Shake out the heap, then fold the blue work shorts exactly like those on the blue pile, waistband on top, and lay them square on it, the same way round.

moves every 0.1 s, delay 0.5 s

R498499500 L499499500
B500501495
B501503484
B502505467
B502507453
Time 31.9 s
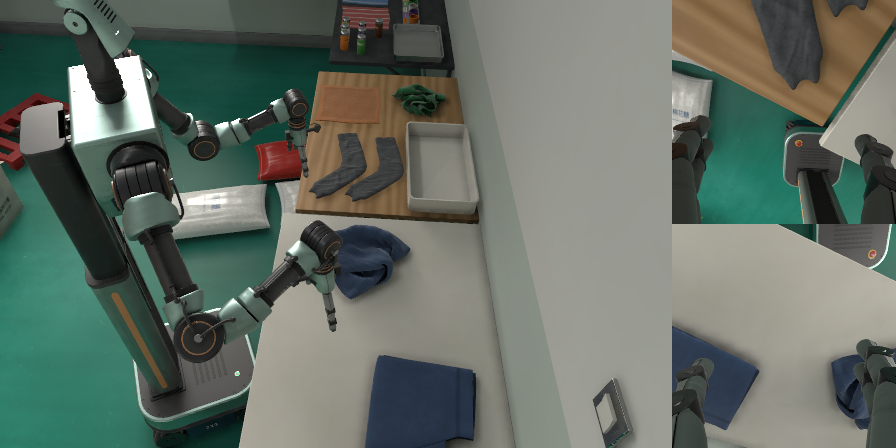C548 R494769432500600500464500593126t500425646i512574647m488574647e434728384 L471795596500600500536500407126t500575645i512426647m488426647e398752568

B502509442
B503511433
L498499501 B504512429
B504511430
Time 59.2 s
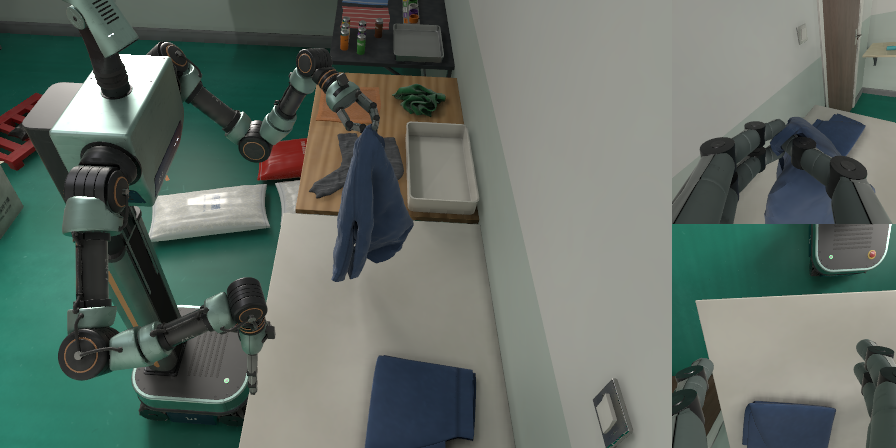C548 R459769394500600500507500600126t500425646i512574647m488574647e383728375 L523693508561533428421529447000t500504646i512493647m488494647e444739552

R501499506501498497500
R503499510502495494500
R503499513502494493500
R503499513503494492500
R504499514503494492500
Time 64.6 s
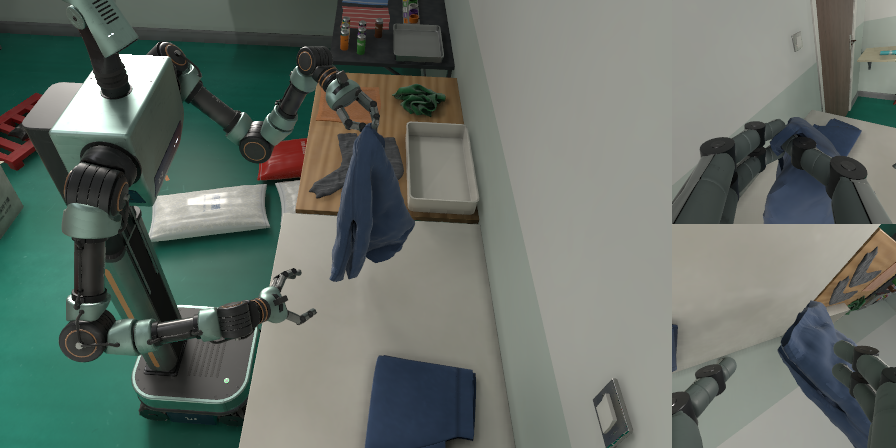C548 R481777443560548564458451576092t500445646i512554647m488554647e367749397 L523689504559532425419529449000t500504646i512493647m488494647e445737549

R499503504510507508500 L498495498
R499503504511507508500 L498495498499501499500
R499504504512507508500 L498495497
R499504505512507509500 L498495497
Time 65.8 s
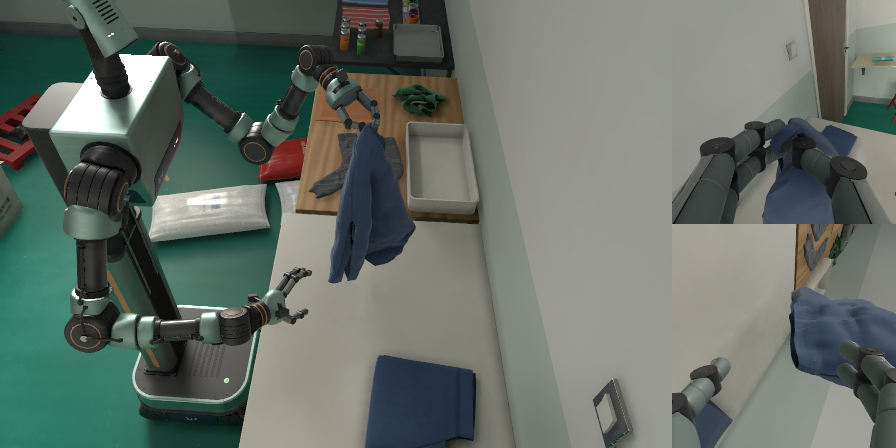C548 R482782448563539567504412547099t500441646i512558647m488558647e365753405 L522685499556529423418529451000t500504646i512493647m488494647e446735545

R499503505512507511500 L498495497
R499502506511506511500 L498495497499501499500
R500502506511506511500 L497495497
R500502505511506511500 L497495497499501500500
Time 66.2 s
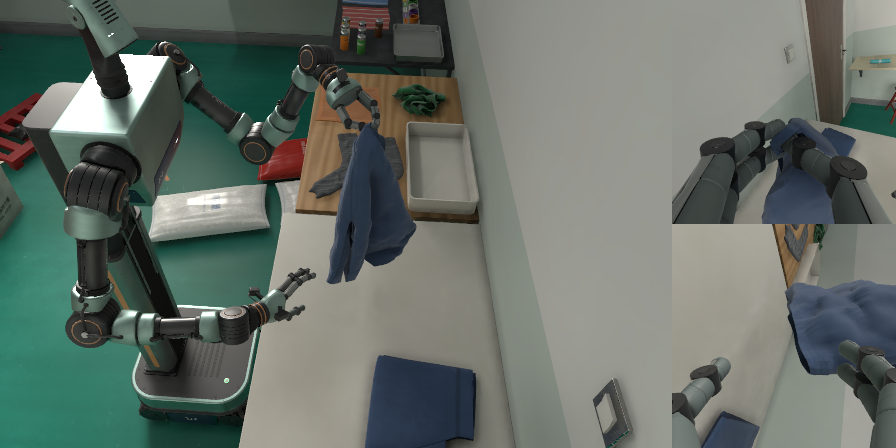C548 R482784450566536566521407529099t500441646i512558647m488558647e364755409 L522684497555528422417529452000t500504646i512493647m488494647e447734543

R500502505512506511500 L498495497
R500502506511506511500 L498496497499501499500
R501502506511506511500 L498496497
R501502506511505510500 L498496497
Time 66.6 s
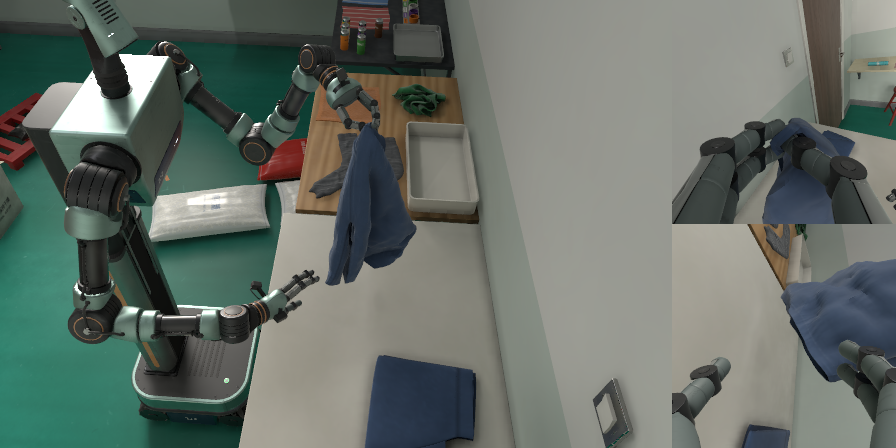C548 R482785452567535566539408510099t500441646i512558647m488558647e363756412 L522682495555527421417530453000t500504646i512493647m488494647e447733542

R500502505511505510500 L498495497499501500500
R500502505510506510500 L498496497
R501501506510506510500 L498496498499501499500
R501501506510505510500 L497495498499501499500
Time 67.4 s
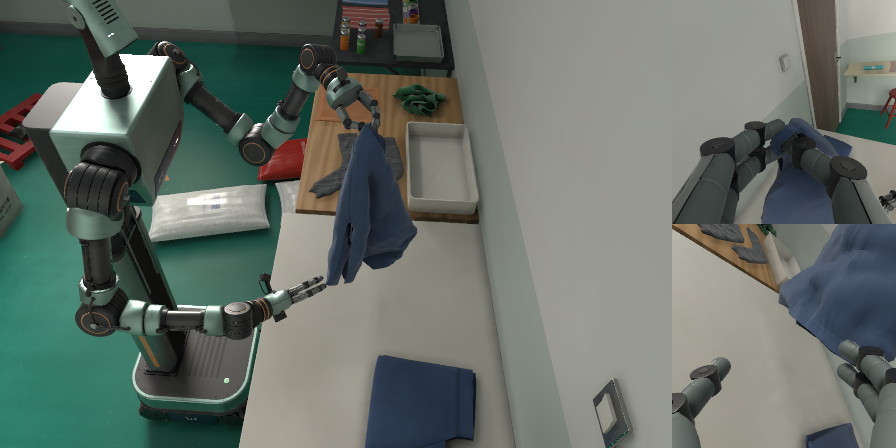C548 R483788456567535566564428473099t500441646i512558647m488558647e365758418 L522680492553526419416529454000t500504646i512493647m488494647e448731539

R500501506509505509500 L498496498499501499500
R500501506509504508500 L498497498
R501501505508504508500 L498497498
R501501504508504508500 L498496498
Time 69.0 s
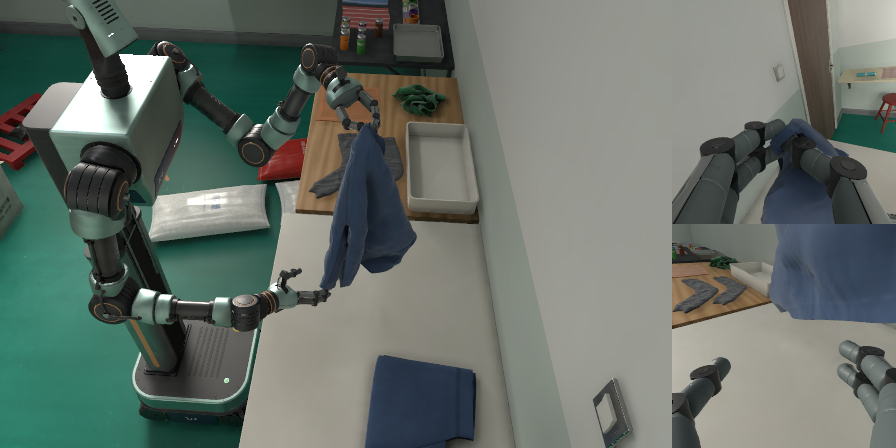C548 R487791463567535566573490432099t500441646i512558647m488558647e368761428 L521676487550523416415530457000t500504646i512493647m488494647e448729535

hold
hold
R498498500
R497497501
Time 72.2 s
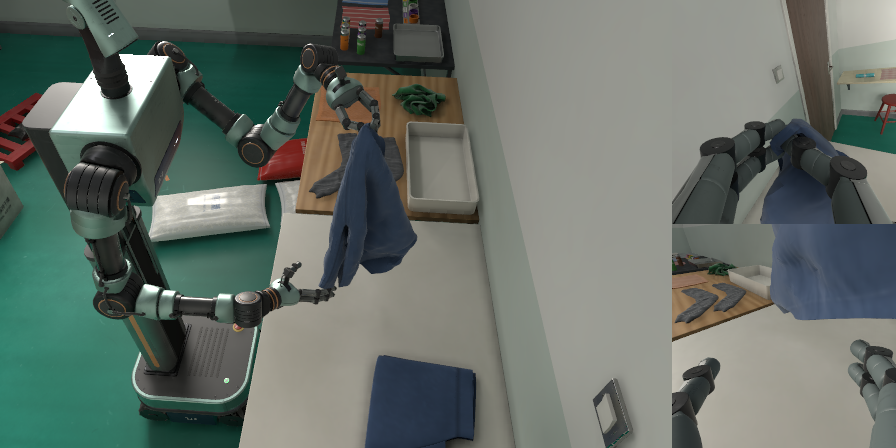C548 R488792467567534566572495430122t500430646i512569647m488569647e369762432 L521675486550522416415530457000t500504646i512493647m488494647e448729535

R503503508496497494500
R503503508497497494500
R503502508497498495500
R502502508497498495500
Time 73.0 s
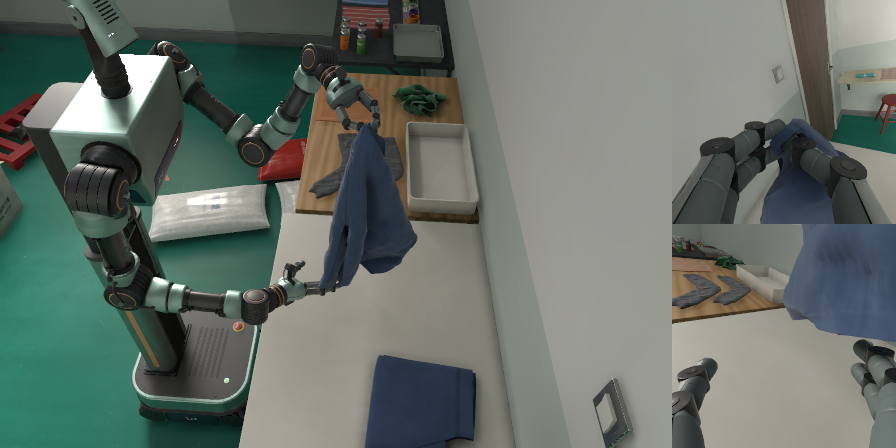C548 R491795474567529568574476437125t500429646i512571646m488571646e373763439 L521675486550522416415530457000t500504646i512493647m488494647e448729535

R499499502500500499500
hold
R499499500
hold
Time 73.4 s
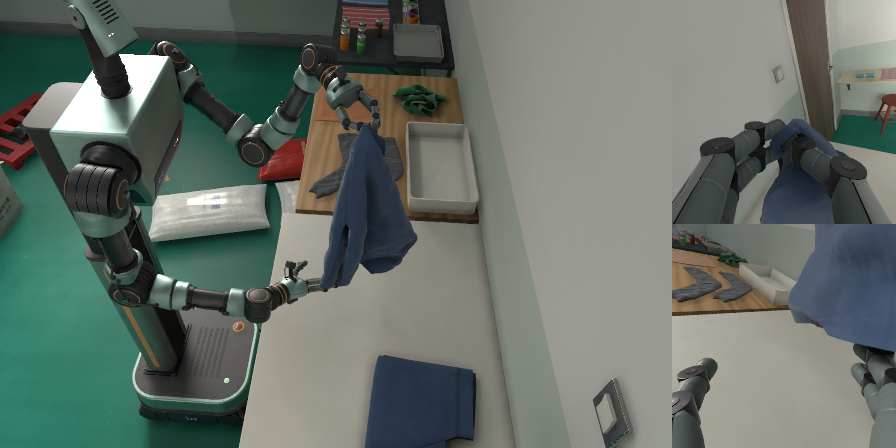C548 R492796476567528569574469441125t500429646i512571646m488571646e375763441 L521675486550522416415530457000t500504646i512493647m488494647e448729535

hold
hold
hold
hold
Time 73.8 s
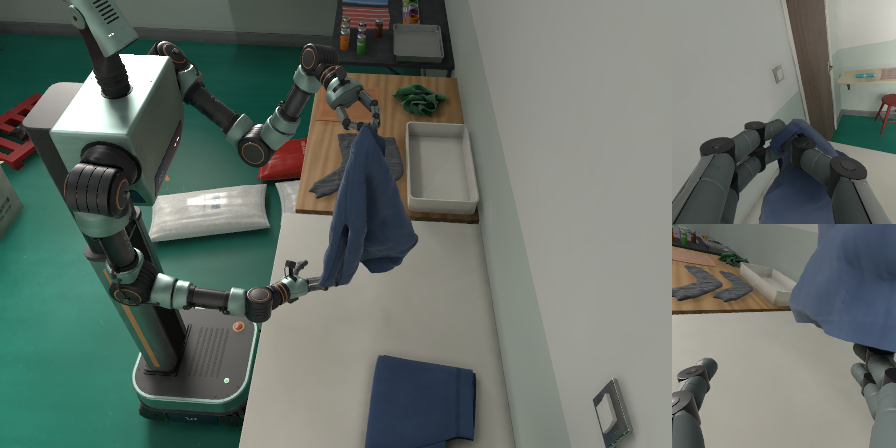C548 R492797477567528569574467441125t500429646i512571646m488571646e375763442 L521675486550522416415530457000t500504646i512493647m488494647e448729535

hold
hold
hold
hold
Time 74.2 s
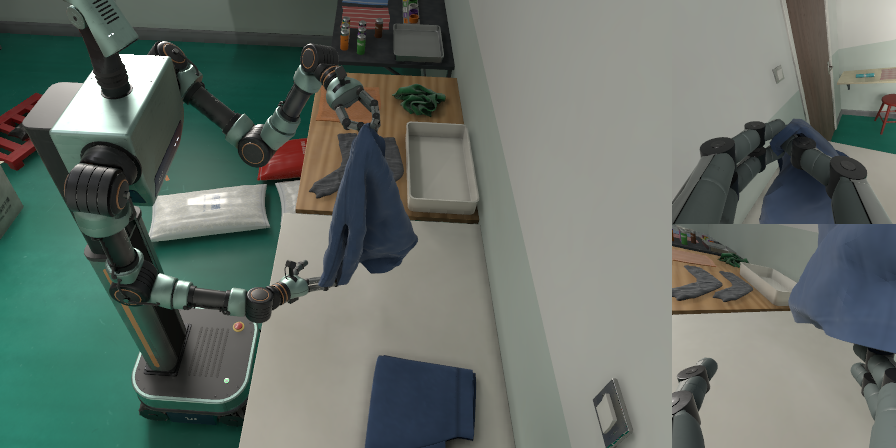C548 R493797477567528569574467441125t500429646i512571646m488571646e375763442 L521675486550522416415530457000t500504646i512493647m488494647e448729535

R505502503500499500500
R511504506500498499500
R515504508500497499500
R515504509500497500500
R516504510501497500500
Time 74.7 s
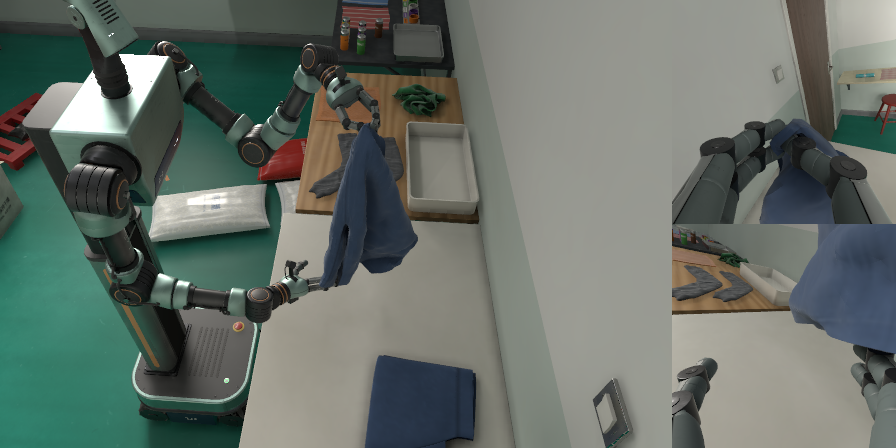C548 R493797477567528569574467441125t500429646i512571646m488571646e375763442 L521675486550522416415530457000t500504646i512493647m488494647e448729535

R517503511501497499500
R517501513500496499500
R517500514500496499500
R516498514
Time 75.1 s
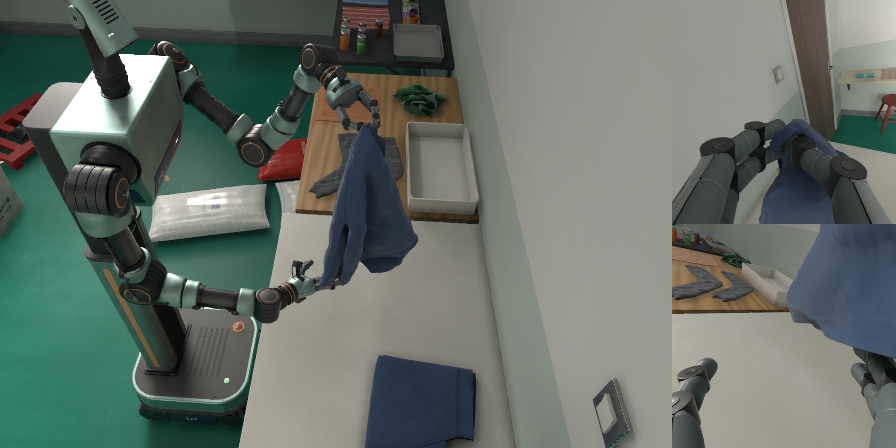C548 R498799479565527571576467444125t500429646i512571646m488571646e381763442 L521675486550522416415530457000t500504646i512493647m488494647e448729535

R515496514
R513495514
R511494514
R510493513
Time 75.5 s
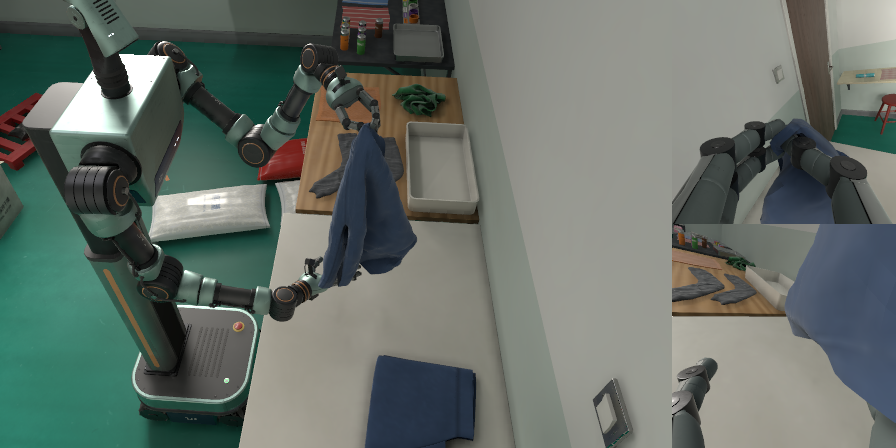C548 R505800485561526575578467447125t500429646i512571646m488571646e392762444 L521675486550522416415530457000t500504646i512493647m488494647e448729534

R508493511
R504495506
hold
hold
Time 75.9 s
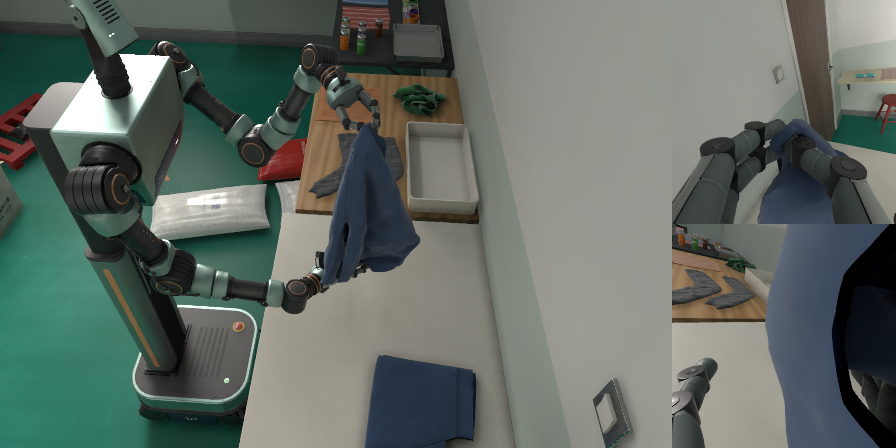C548 R512799491560525576579467448125t500429646i512571646m488571646e399760448 L521675486550522416415530457000t500504646i512493647m488494647e448729534

hold
hold
hold
R499499501
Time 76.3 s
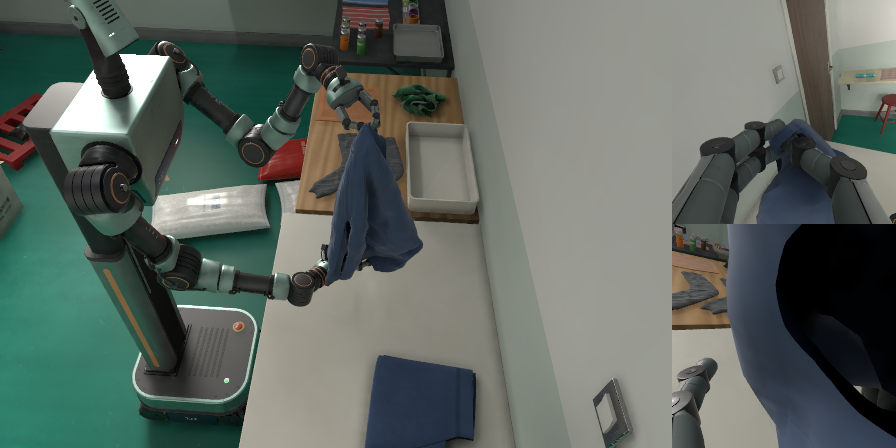C548 R515797494560526575579467448125t500429646i512571646m488571646e403759450 L521675486550522416415530457000t500504646i512493647m488494647e448729534

hold
hold
R499498500
hold
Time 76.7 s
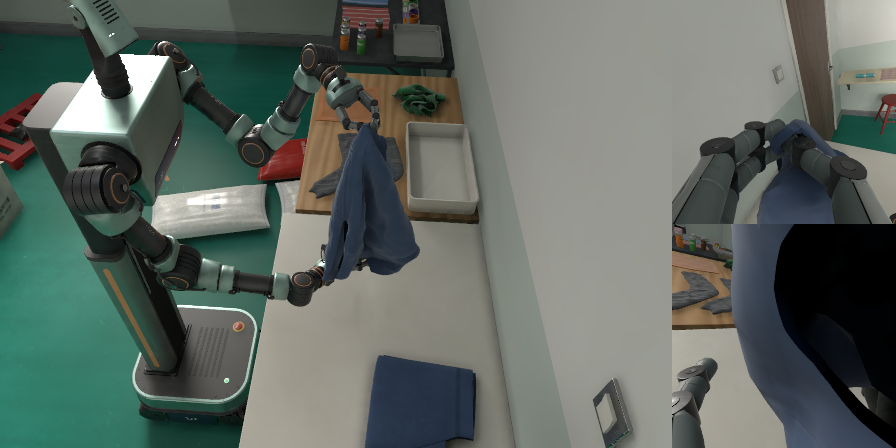C548 R515797494561525575579467448125t500429646i512571646m488571646e403759450 L521675486550522416415530457000t500504646i512493647m488494647e448729534

hold
hold
hold
hold
hold
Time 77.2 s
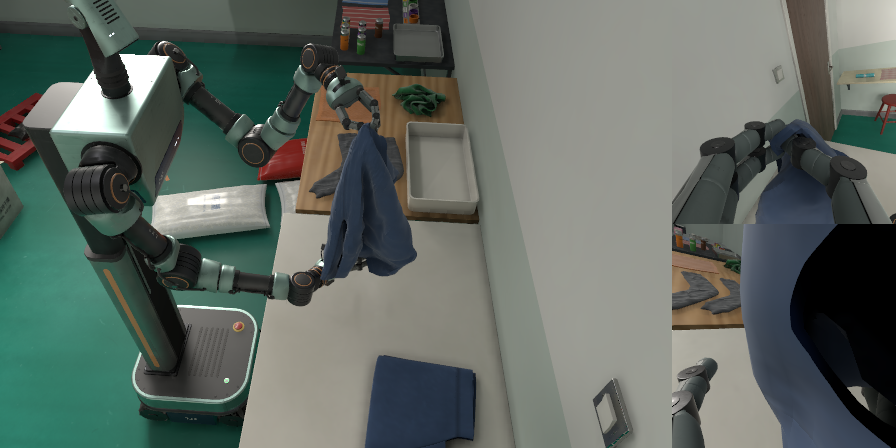C548 R515797495561525575579467448125t500429646i512571646m488571646e403759451 L521675486550522416415530457000t500504646i512493647m488494647e448729534

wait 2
Rt500501499i500498500m500498500
Rt500510499i500489500m500489500
Rt500512500i500488500m500488500
Rt500511500i500488500m500488500
Rt500507500i500488500m500488500
Rt500505500i500488500m500488500
Rt500505500i500488500m500488500
Rt500506500i500488500m500488500
Rt500508500i500488500m500488500
Rt500509500i500495500m500495500
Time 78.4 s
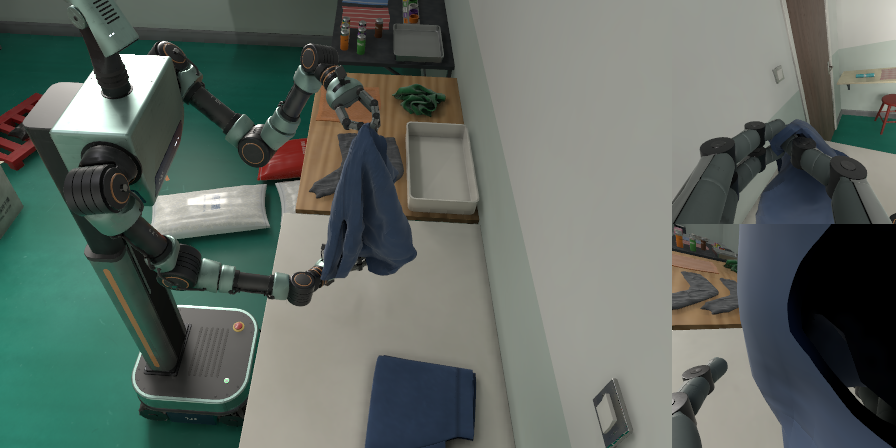C548 R515797494561525575579467448102t500440646i512559647m488559647e403759451 L521675486550522416415530457000t500504646i512493647m488494647e448729534

Rt500509500i500495500m500495500
Rt500509500i500497500m500497500
Rt500509500
Rt500503500i500494500m500494500
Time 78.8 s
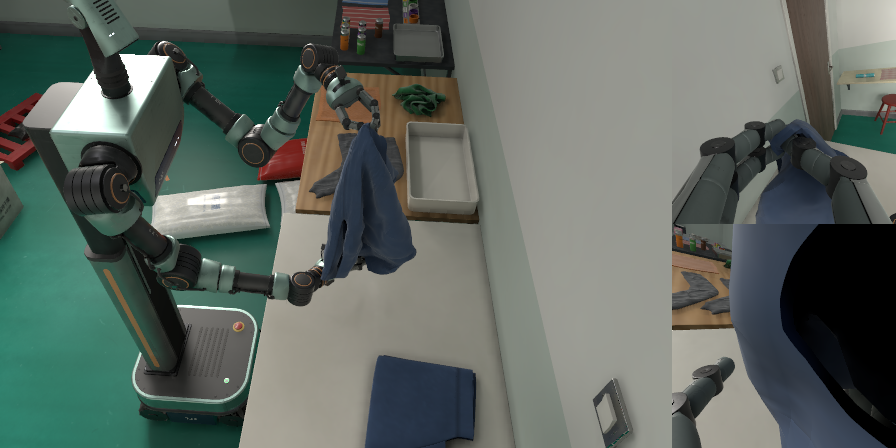C548 R515797494561525575579467448082t500446646i512545647m488545647e403759451 L521675486550522416415530457000t500504646i512493647m488494647e448729534

Ri500499500m500499500
Rt500506499i500496499m500496499
Rt500503500i500501500m500501500
hold
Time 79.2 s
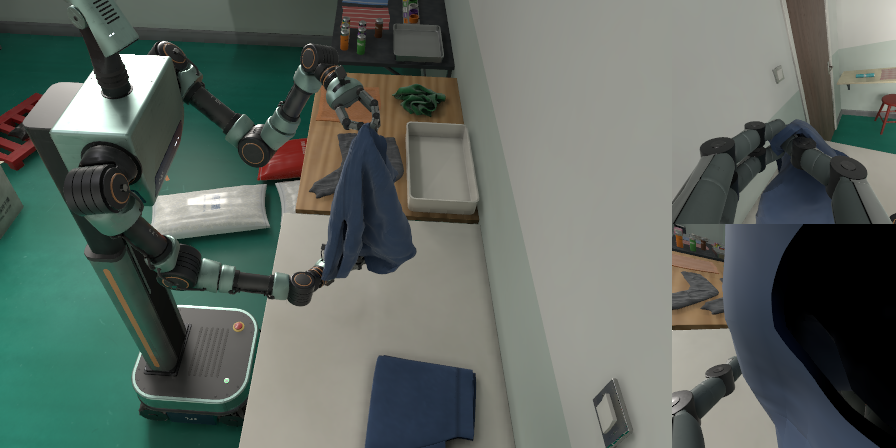C548 R515797494561525575579467448064t500457646i512538647m488538647e403759451 L521675486550522416415530457000t500504646i512493647m488494647e448729534

hold
hold
Rt500505500i500495500m500495500
hold
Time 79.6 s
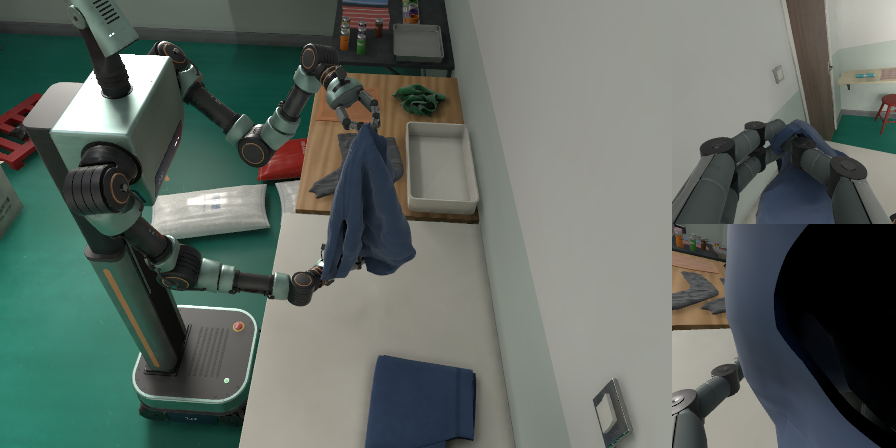C548 R515797494561525575579467448056t500461646i512534647m488534647e403759451 L521675486550522416415530457000t500504646i512493647m488494647e448729534

Rt500505500i500495500m500495500
Rt500505500i500495500m500495500
Rt500505500i500495500m500495500
Rt500505500i500495500m500495500
Rt500506500i500495500m500495500
Rt500505500i500495500m500495500
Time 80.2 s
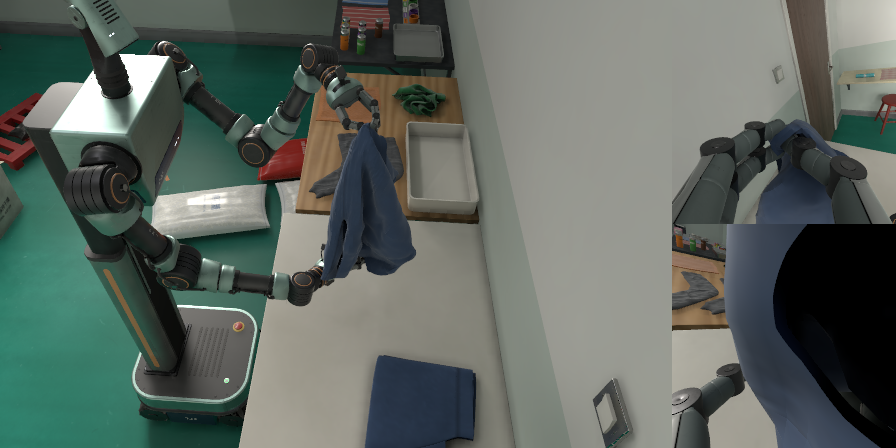C548 R515797495561525575579467448048t500466646i512532647m488532647e403759451 L521675486550522416415530457000t500504646i512493647m488494647e448729534

Rt500505500i500495500m500495500
Rt500505500i500495500m500495500
Rt500505500i500495500m500495500
Rt500505500i500495500m500495500
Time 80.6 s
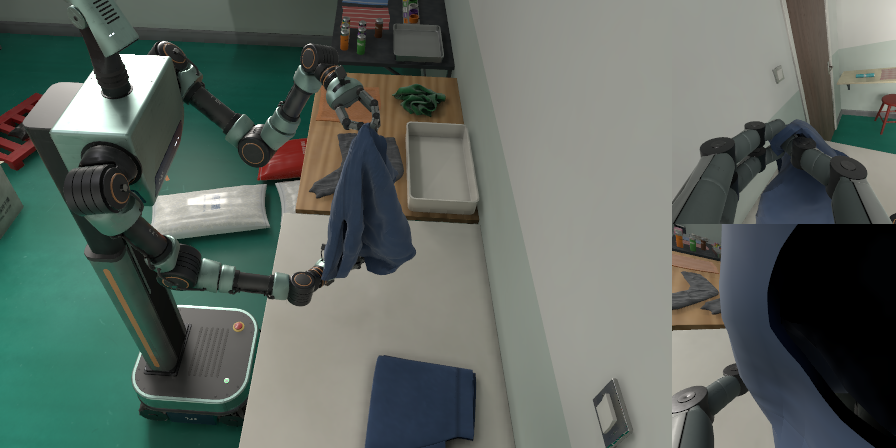C548 R515797495561525575579467448037t500472646i512527647m488527647e403759451 L521675486550522416415530457000t500504646i512493647m488494647e448729534

Rt500505500i500495500m500495500
Rt500505500i500495500m500495500
Rt500505500i500495500m500495500
Rt500505500i500495500m500495500
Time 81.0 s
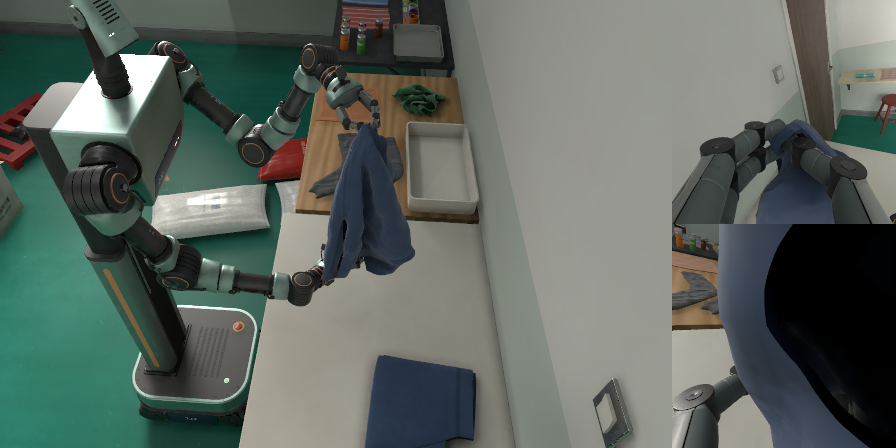C548 R515797494561525575579467448026t500478646i512521647m488521647e403759451 L521675486550522416415530457000t500504646i512493647m488494647e448729534

Rt500505500i500495500m500495500
Rt500505500i500495500m500495500
Rt500505500i500495500m500495500
Rt500505500i500494500m500494500
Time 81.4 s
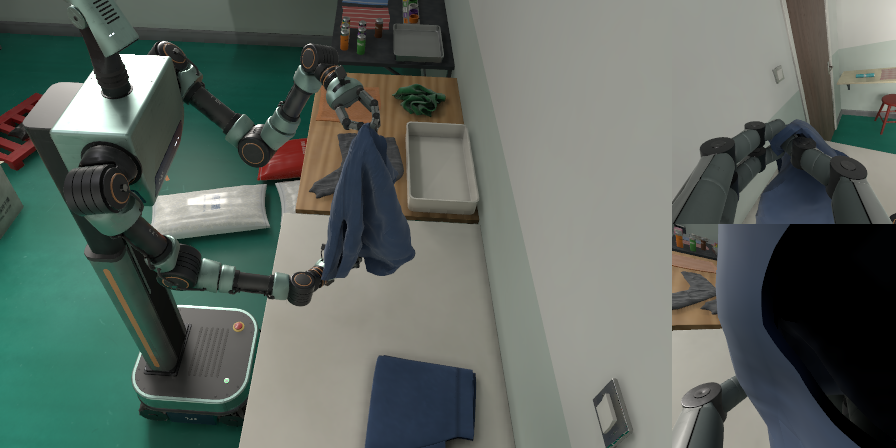C548 R515797494561525575579467448014t500484646i512515647m488515647e403759451 L521675486550522416415530457000t500504646i512493647m488494647e448729534

Rt500505500i500494500m500494500
Rt500505500i500494500m500494500
Rt500503499i500496499m500498499
Rt500516491i500486493m500488494
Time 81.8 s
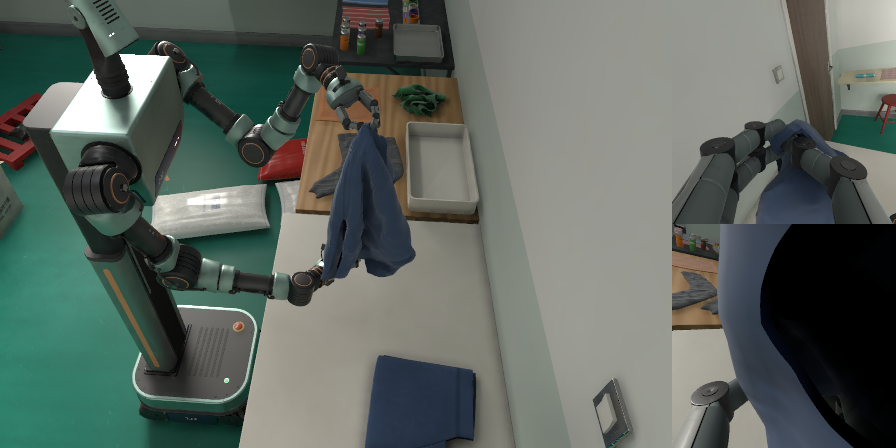C548 R515797494561525575579467448003t500490646i512510647m488510647e403759451 L521675486550522416415530457000t500504646i512493647m488494647e448729534

Rt500527483i500477487m500480488
Rt500532478i500473484m500476486
Rt500529480
Ri500476486
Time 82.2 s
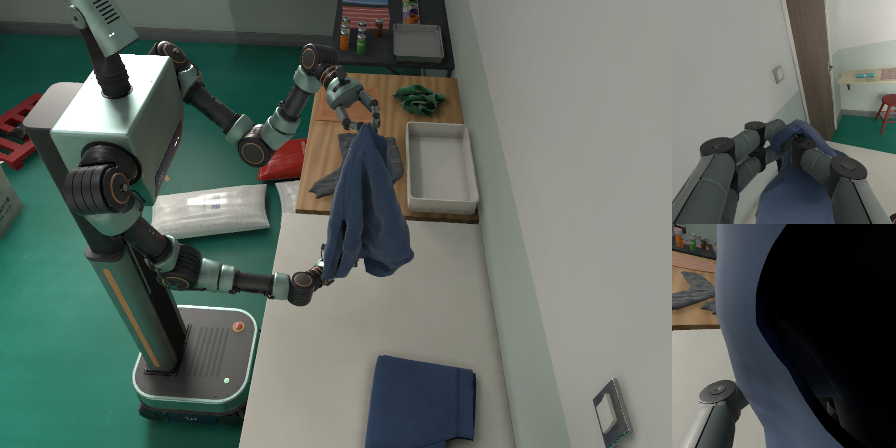C548 R515797494561525575579467448000t500494647i512506648m488504647e403759451 L521675486550522416415530457000t500504646i512493647m488494647e448729534

hold
hold
hold
hold
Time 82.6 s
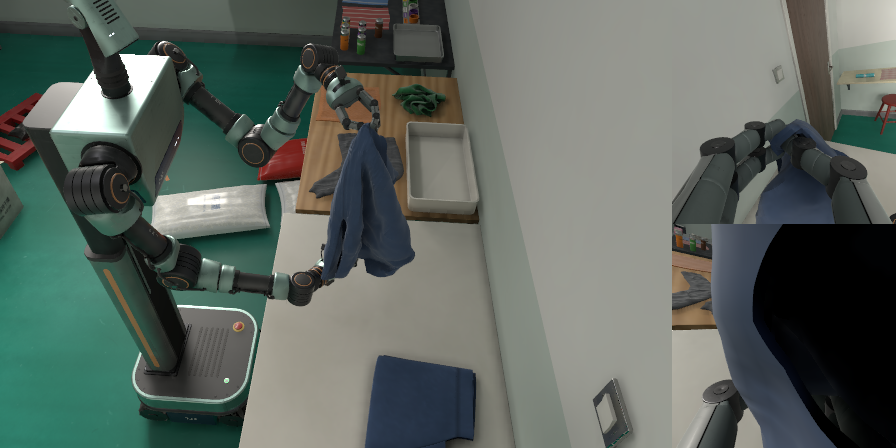C548 R515797495561525575579467448000t500499644i512503646m488500645e403759451 L521675486550522416415530457000t500504646i512493647m488494647e448729534

hold
hold
hold
hold
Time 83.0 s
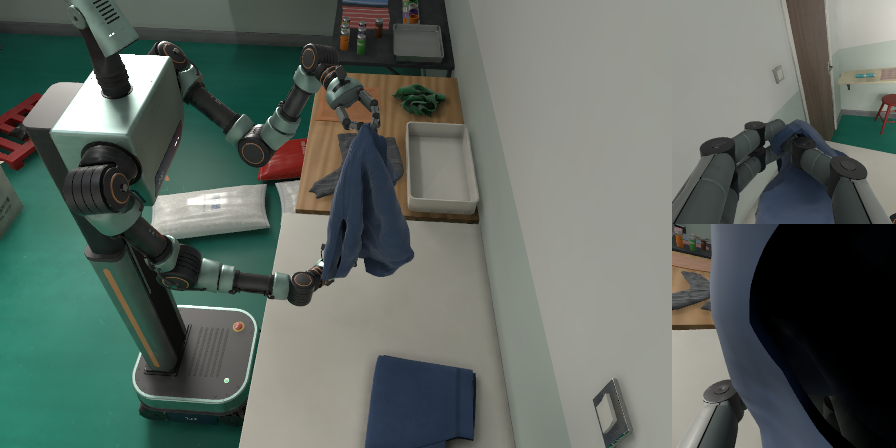C548 R515797494560525575579467448000t500499644i512503646m488499645e403759451 L521675486550522416415530457000t500504646i512493647m488494647e448729534

hold
R493498493500502501500 L500499507500499500500
R487498486500504502500 L502500514501498501500
R484498483499505502500 L502501517501498501500
R485496483499505502500 L501500516501498500500
R485496482499506503500 L503501517501498500500
R486496483499506503500 L503502517501498501500
R486495483500506502500 L503502517500498501500
R487494482500506502500 L503502517500498500500
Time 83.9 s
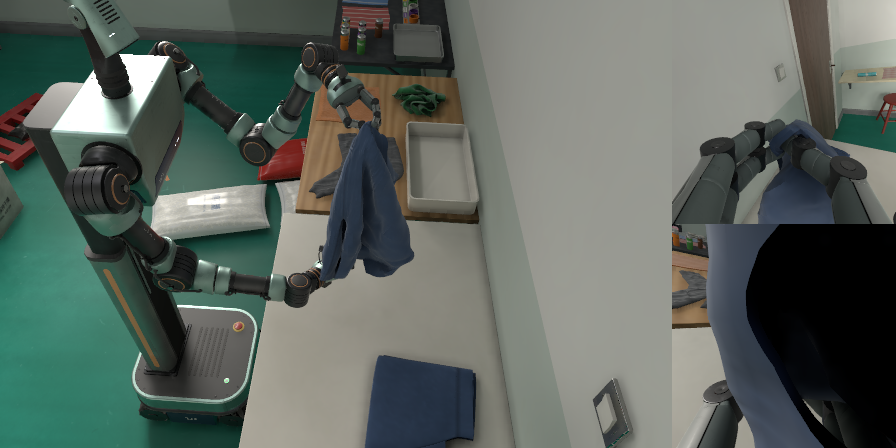C548 R513797491562527574578468446000t500499644i512503646m488498644e399760450 L522676489551523417415530456000t500504646i512493647m488494647e449729537

R487493482499506503500 L502502517501498500500
R487492482499506503500 L501502517501498501500
R489492481499507503500 L501502518501498501500
R491492481499507503500 L501503518501497501500
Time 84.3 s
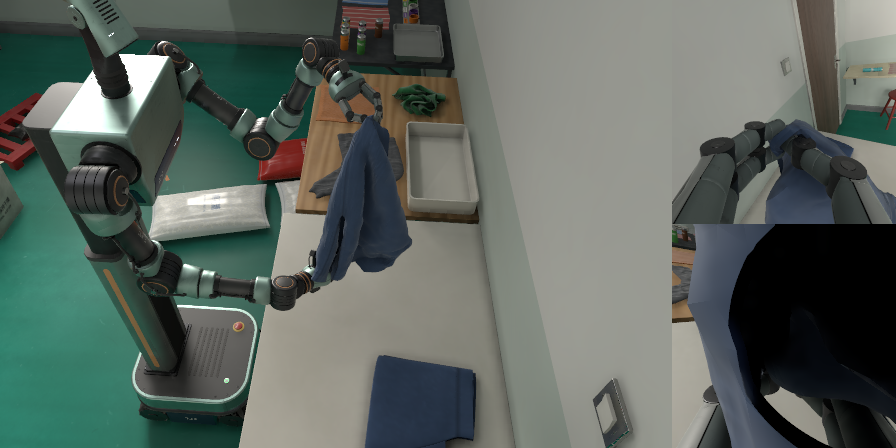C548 R507796484567531568574470440000t500499644i512503646m488498644e389762448 L523677496553525419416530455000t500504646i512493647m488494647e450730544

R493491481498506503500 L501503519502498500500
R495490481497504502500 L500504519502498500500
R497488480496502502500t500526482 L500504519502499501500
R498485479495500502500 L499504519502499501500
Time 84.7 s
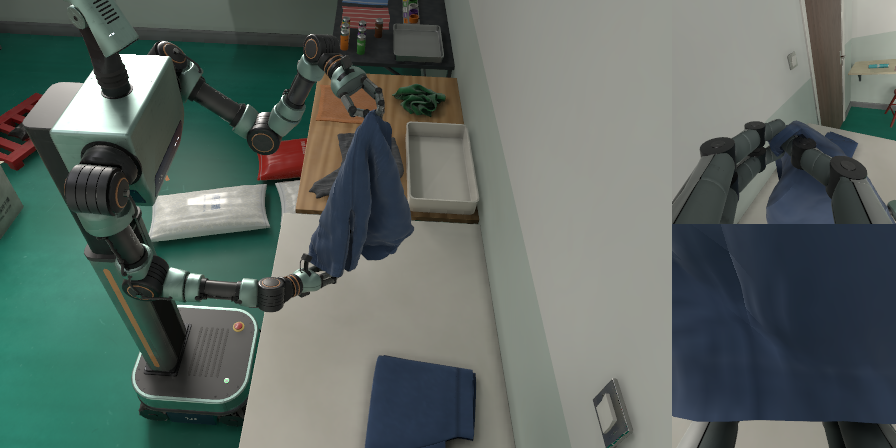C548 R502793476571534561570472434000t500499644i512503646m488498644e381763445 L525678503555526421417530453000t500504646i512493647m488494647e451731552

R498481480495498502500 L499504519503499500500
R498478479495498502500 L499505520503500500500
R497475479494498502500 L498506520503500500500
R497473480494498502500 L498506520503499500500
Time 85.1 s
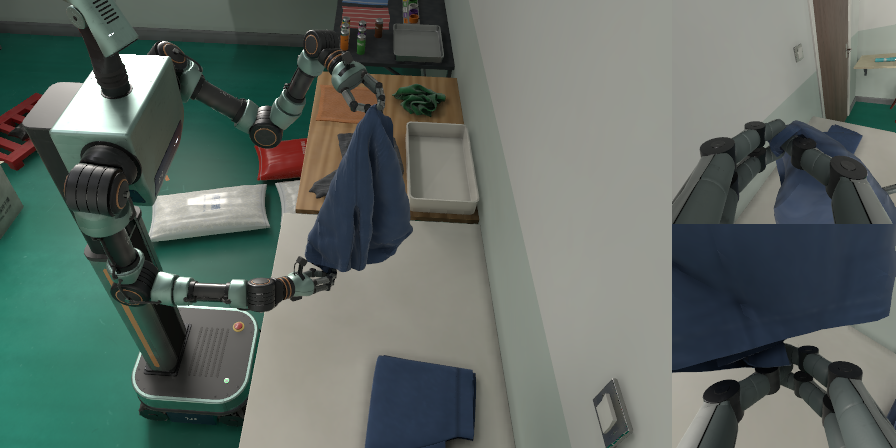C548 R499790467575539554565473429000t500499644i512503646m488498644e376763441 L526680511557529423419530451000t500504646i512493647m488494647e451731560

R498471480494498503500 L497506520503499500500
R498470481494498503500 L497506519503500500500
R498469482494498502500 L498507518503500500500
R498470483495498502500 L498507517503500501500
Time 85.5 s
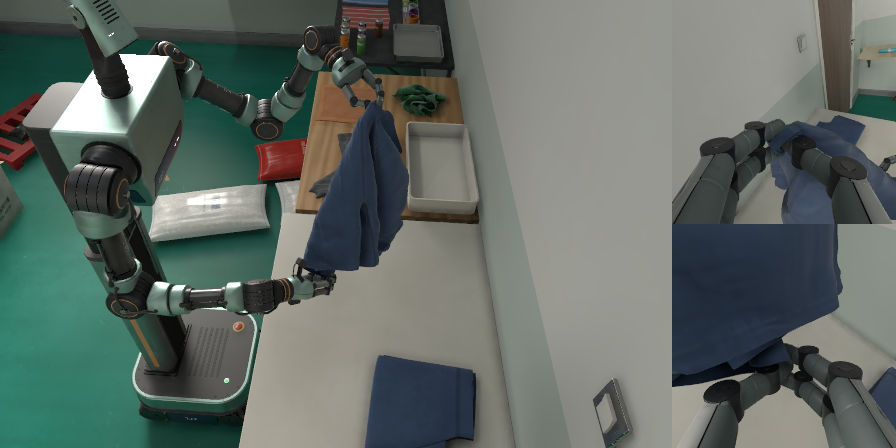C548 R499783458573545552567470432000t500500644i512503647m488498644e377762431 L526683519558532425419532451000t500504646i512493647m488494647e451731569

R498471484495498502500 L497507515503500501500
R498471486495498502500 L496508513503499500500
R499473488496498501500 L496509511503499500500
R499474489497499500500 L497509511504500501500
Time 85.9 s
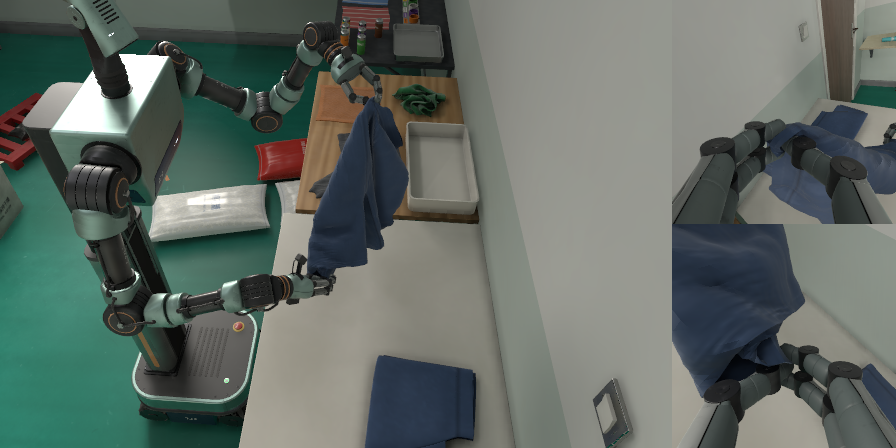C548 R498771449569553550570467437000t500500643i512503647m488498644e380760418 L526687528558536427419534452000t500504646i512493647m488494647e448732578

R500474489498499500500 L497509510504500501500
R502475489499499499500 L496510510503500501500
R504476490500499499500 L496511509503500501500
R505476491500499499500 L496511509504500501500
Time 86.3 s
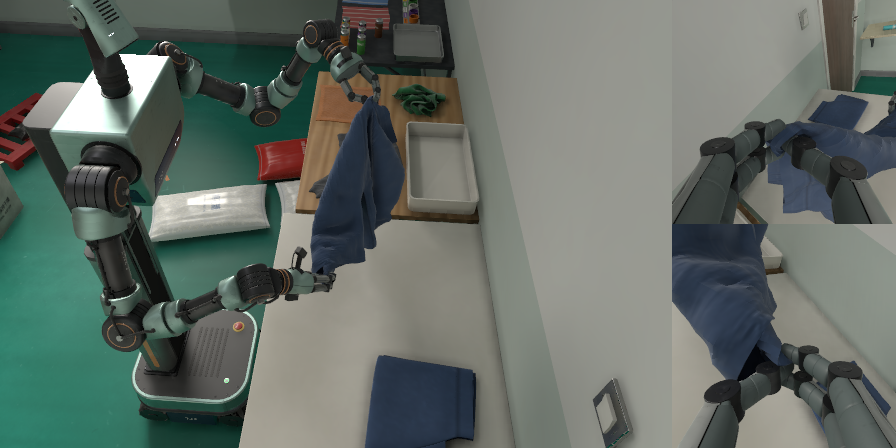C548 R498759442566559547573464442000t500500643i512503647m488498644e386754405 L525691534558540429419535453000t500504646i512493647m488494647e446732585

R505477492500499499500 L496511508504500500500
R505478492500499499500 L496511507503500500500
R506477492500499499500 L495512507503500501500
R506479493499499499500 L495511506503500501500
